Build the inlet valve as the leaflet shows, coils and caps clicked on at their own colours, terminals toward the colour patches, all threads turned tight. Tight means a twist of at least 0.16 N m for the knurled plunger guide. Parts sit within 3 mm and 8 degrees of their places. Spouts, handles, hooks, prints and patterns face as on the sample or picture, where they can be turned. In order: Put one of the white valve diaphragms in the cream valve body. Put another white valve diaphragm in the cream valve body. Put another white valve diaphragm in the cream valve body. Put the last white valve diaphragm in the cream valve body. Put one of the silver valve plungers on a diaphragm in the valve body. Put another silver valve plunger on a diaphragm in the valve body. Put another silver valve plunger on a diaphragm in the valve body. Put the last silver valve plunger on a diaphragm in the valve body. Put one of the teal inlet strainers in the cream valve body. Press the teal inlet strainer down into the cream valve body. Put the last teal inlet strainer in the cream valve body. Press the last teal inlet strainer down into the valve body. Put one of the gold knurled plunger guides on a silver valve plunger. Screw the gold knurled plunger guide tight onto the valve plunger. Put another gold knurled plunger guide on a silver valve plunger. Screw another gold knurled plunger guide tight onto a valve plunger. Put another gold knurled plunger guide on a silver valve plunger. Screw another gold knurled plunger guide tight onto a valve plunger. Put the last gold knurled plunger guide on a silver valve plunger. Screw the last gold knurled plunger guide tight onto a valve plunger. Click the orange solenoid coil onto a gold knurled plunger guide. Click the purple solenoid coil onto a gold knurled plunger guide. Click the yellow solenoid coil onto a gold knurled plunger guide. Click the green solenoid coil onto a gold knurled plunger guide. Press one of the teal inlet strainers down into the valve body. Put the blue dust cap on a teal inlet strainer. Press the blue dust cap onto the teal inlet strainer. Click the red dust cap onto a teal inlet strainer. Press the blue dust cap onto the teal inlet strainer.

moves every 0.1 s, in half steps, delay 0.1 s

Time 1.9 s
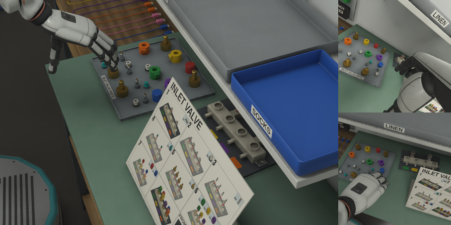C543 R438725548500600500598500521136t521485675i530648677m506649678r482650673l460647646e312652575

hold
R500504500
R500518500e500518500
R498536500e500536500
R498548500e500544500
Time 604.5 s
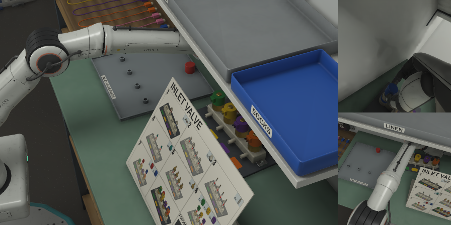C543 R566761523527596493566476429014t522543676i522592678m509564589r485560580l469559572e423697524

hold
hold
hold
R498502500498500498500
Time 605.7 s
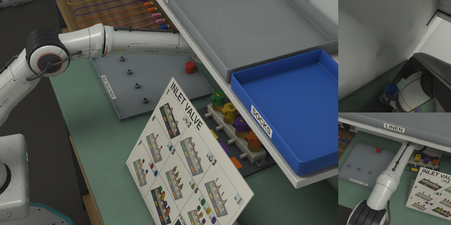C543 R566764523528596491566474430014t522543676i522592678m509564589r485560580l469559572e423697524

R498520500
R498520500
hold
hold
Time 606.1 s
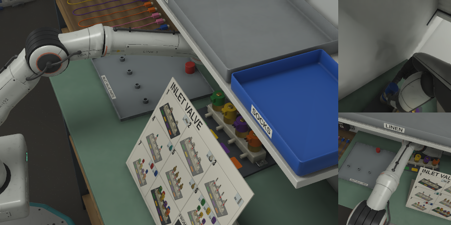C543 R566765523528596491566474430013t522544676i522593678m509564589r485560580l469559572e423697524

R498508498
R498500498
R500490498
R498480498
R498474498
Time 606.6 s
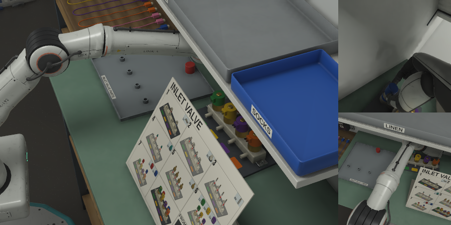C543 R566764523527596491566474430013t522543676i522592678m509564589r485560580l469559572e423697524

R498474500
R498484500
hold
hold
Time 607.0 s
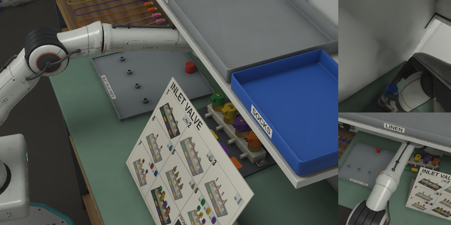C543 R566760523528596491566474430014t522543676i522592678m509564589r485560580l469559572e423697524

R498502498506500502500
R500506496510500506500
R500506496
R498508498
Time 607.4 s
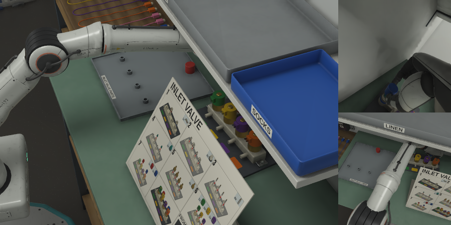C543 R566760523526597494567478429014t522543676i522592678m509564589r485560580l469559572e424697523

R498510500
R498512498
R498518498502500500500
R498518498
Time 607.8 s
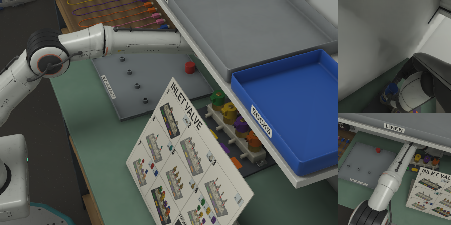C543 R566763523525597495567479429014t522543676i522592678m509564589r485560580l469559572e424697523

R498516498
R498512500
hold
R498502498
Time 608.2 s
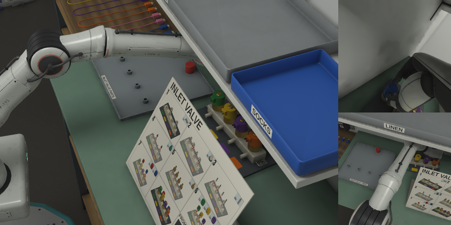C543 R566767523525597496567480428014t522543676i522592678m509564589r485560580l469559572e424698523

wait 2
Rt500511497i501488497
R498500498500498500500t500504499i500496499
R498500498500496500500t500499500i500501500
Rt500499500
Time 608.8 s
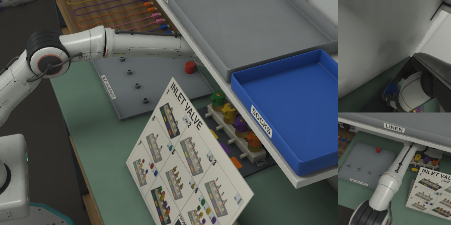C543 R566767523525597496568479429015t522542676i521593678m509564589r485560580l469559572e424698523

R498502498500498500500t500498500i501501500
R498498500t500498500i500502500
R496484502500500498500t500494500i500505500m500499503r500499502l500499502
R494468506502502496500t500493500i500506500m500499508r500498506l500499504
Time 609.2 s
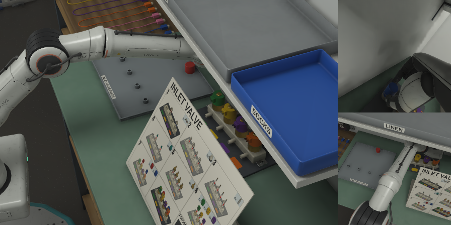C543 R566767523525597496568480430018t522540676i522595678m509564589r485560580l469559572e424697523

R489466513502508496500t499494500m500499508r500499505l500498504
R487472521500514496500i499501500m499500509r500498509l501498507
R485484529498518498500m499499508l501498506
R485496529496520500500m500500503r500499506l501501504
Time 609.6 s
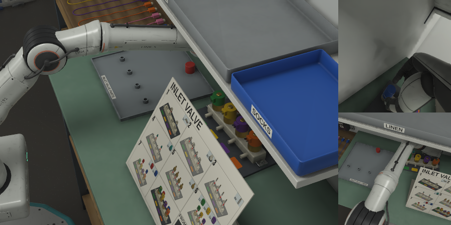C543 R564761527528596495562478425027t521533676i521600678m509563600r486557589l469556580e422696524

R487506521496516500500m500500503r500500503l501500502
R490514510498510500500m500500503l501500502
R494516504
R498514502l500499501
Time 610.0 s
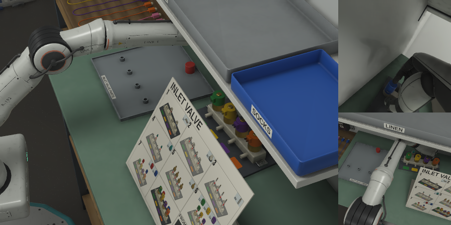C543 R562763530528596490554476419027t521533676i521600678m509562604r486557593l470556583e424699529

R498512500
R496518500
R496524502500500502500
R498530500
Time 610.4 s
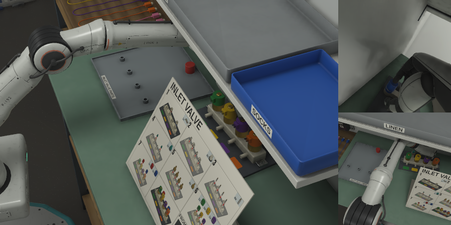C543 R562764531529595489554474420028t521533676i521603678m509562605r486557594l469555584e424699529

R498532500i501496499
R498534498
hold
Ri501495500
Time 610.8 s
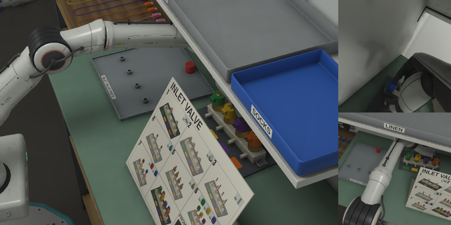C543 R562764531530595487554473420028t521533676i521603678m509562605r486557594l469555584e424700530

Ri501494500
hold
Ri501493500
R500524498
R500514496i501493500
R500506496i501493500
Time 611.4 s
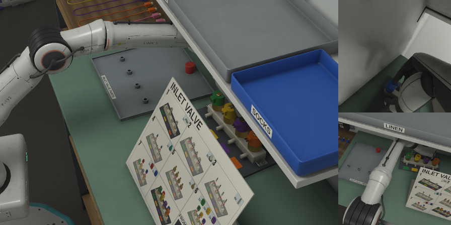C543 R562764531529595487553473420028t521533676i521601678m509562605r486557594l469555584e424700530

R498500496
R498492498i500494500
R498486500
R494482504i500499500
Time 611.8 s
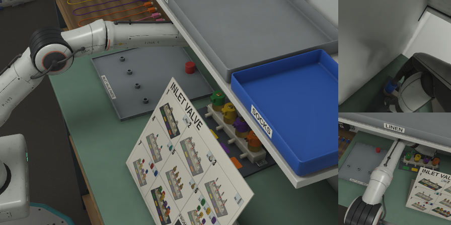C543 R562763531527596489554475420024t521533676i522595678m509562605r486557594l469555584e424700529

R486482511i500504500
R477486527502502500500
R470490543500502500500i499503500
R465496560498500502500i499502500
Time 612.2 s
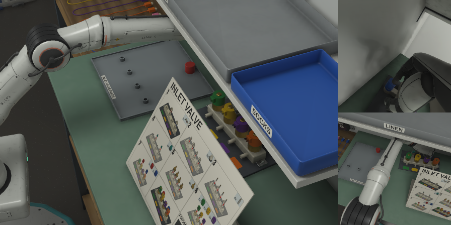C543 R559760535527596490553476419026t521533676i522599678m509562605r486557594l469555584e422698530

R463502572496500506500
R469510570494500508500
R477520557494500508500
R486524539494498508500
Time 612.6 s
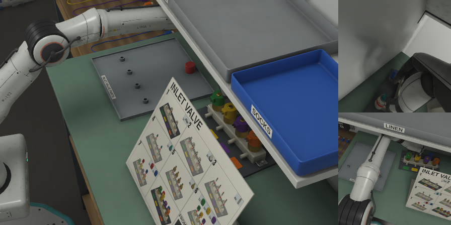C543 R551761550524596487554475420027t521533676i521600678m509562605r486557594l469555584e421699537

R491524522
R494518508
R498512500
hold
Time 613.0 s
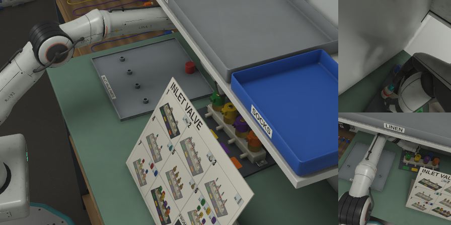C543 R550766554521597485556475421027t521533676i521600678m509562605r486557594l469555584e422702540

R498502498
hold
R498498498
hold
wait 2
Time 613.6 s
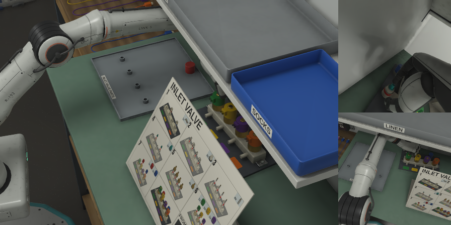C543 R550767554521597485556476421027t521533676i521600678m509562605r486557594l469555584e422702540

R500498496
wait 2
R498498498
hold
R496496500
R494498504
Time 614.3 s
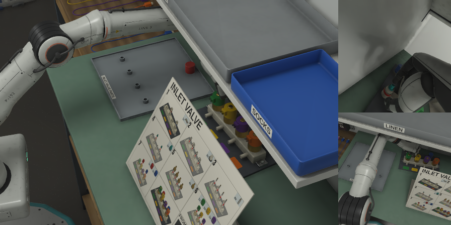C543 R550767554521597485556476421027t521533676i521600678m509562605r486557594l469555584e422702540

R494498506
R496498504
R496498502
R496498502
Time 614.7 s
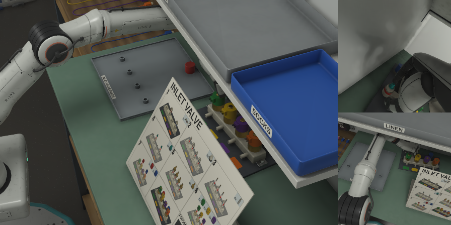C543 R549767555521597485556476421027t521533676i521601678m509562605r486557594l469555584e422702541

hold
R498498500i500498499
Ri500497499
hold
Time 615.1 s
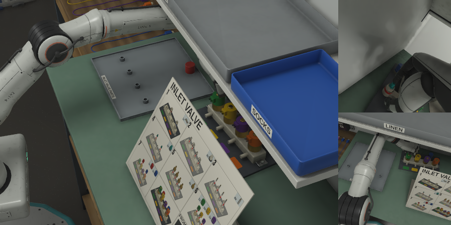C543 R549767556521597485556476421028t521533676i521602678m509562605r486557594l469555584e422702541

hold
Ri500497499
hold
R498498500i500496500
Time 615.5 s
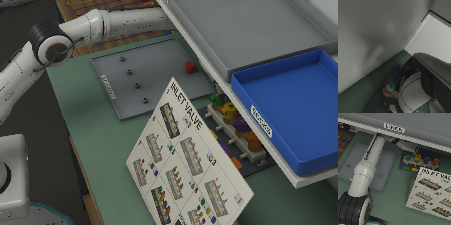C543 R549767556521597485556476421027t521533676i521601678m509562605r486557594l469555584e422702541

R496498502
hold
hold
hold
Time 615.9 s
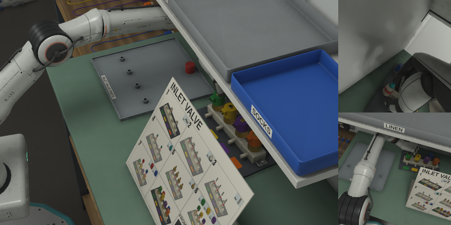C543 R549767556521597485556476421027t521533676i521601678m509562605r486557594l469555584e421702541

R500496496
R502494494i500495499
R502486494
R500480494
R498484496i500499500
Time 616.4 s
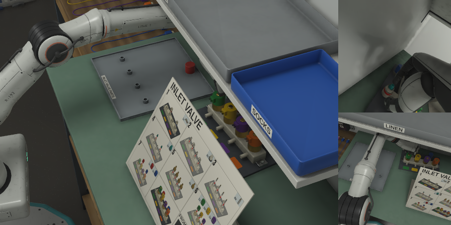C543 R549765555521597485556476421026t521533676i521598678m509562605r486557594l469555584e422702541

Ri500502500
hold
Ri500502500
R498496498t500497500i500505500
R492490504502500498500t500495500i500506500
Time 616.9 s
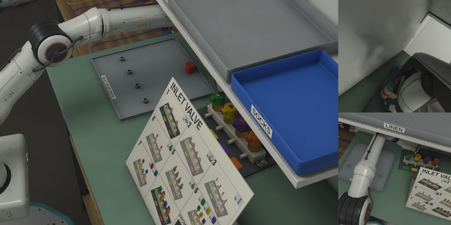C543 R549764555521597485556476421027t521533676i522600678m509562605r486557594l469555584e421702541

R483486513504500496500
R467488530506498492500t500497500
R452496546508494490500
R435502565506490494500
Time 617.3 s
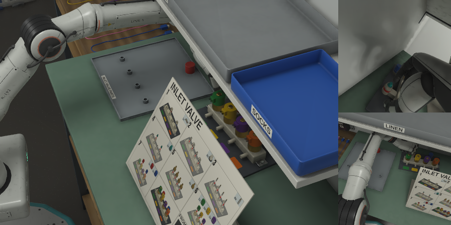C543 R544762561525596489556476421034t521528676i522605678m509562605r486557594l469555584e417698540

R426506578504486498500
R424506588500484500500
R426504592498484502500
R430502595498486504500
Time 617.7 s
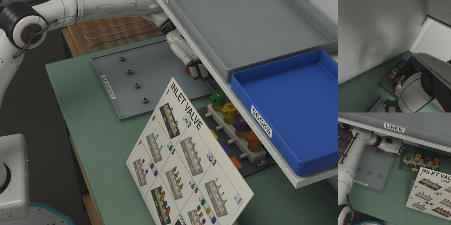C543 R529764579529595493563475427035t521527676i522605678m509562605r486557594l469555584e406689542

R435498599500490504500
R448498587502492502500
R459500572
R472502551502498500500
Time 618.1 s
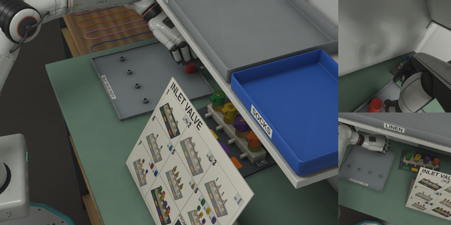C543 R516764599529596494569475432035t521527676i522605678m509562605r486557594l469555584e401689549

R486504533502498500500
R495502514
R498500502
hold
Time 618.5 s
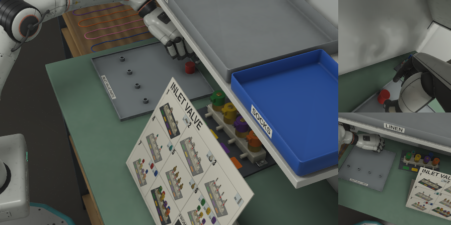C543 R513765606529596495569476432035t521527676i522605678m509562605r486557594l469555584e400691553

hold
R502512500t500503500i499499500
R504524504t500506500i499493500
R504532504i500491500
R504530504t500504500i500496500
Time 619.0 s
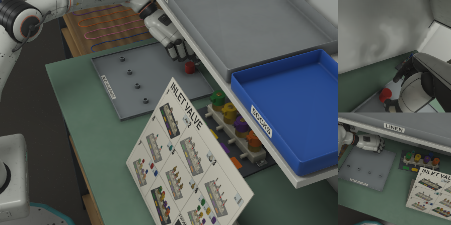C543 R514769607529596495570476432029t521531676i521601678m509562605r486557594l469555584e401693554

R502524504t500504500i500497500
R502516502t500499500i500500501
R500506500t501503499i501495499m500500499r500500499l501500499
Rt500501500i500498500m500500501r500500501l501500501
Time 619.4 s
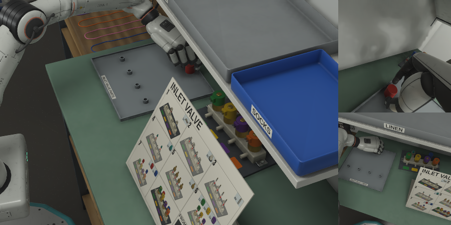C543 R515773607529596495569476432024t521535677i521598678m509562605r486557594l469555584e402695555

Rt500503500i500496499m499500500r500500499l501500500
Rt501508499i501492499m500500497r500501497l500501497
Rt501509498i501491498m500500495r500500496l501500496
Rt501511498i501489498m500500495r500500496l501501496
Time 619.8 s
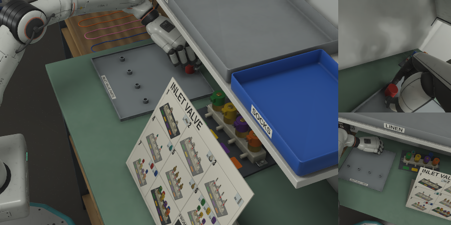C543 R515774608529596495570476432018t522538676i522593677m509562604r486557592l470556583e402695555

R498496498500498500500t501511498i501490498m500500495r500500496l501501496
R498496498500496500500t501512497i501489497m500500496r500500496
Rt500513497i501488497m500500496r500501496l500501497
R500498496500498500500m500500496r500501496l500501497
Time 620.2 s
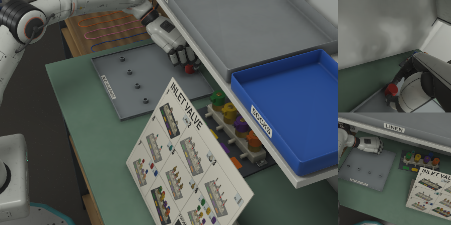C543 R515774607529596496571476434014t522541676i522590677m509562596r486557586l470557578e402694555

R500498498500496500500m500500496r500501496l500501497
Rm500500496r500501496l500501497
R498498496502498500500
Rm500502498r499502498l500501498
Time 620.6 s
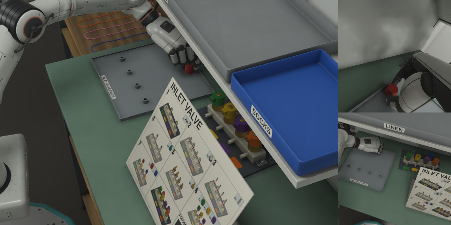C543 R515774608529596496572476435014t522541676i522590677m509562592r486558582l469558574e402694554

R500498498500498498500
R500496498
R498490498500498500500m500500499r500502499
R502482494
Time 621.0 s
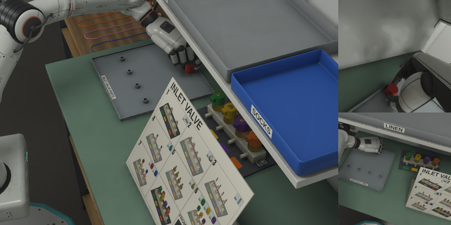C543 R515774607529596497573476436014t521541676i522590677m509564590r486560580l469559572e401693554

R507476488
R519474473502498498500
R532474456504496498500
R547474438504496498500
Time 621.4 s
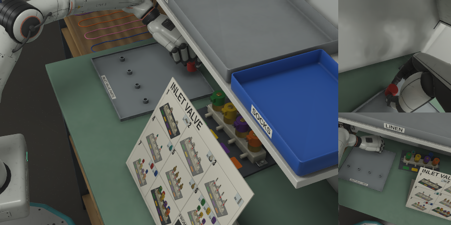C543 R517770605530596498573476436014t521541676i522590677m509564589r486561579l469559572e401691551

R556476419504496496500
R560480411504500496500
R560482405502504498500
R558484405500506500500
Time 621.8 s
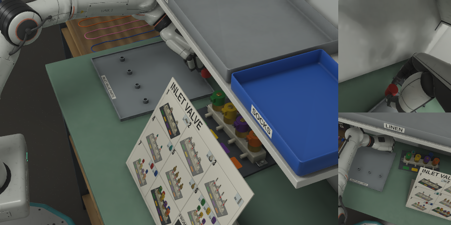C543 R529765589531595501574476437014t521541676i522590677m509564589r486561579l469559572e403687543

R556482405500506500500
R556480403498506500500
R552482407496506500500
R546482418496506500500
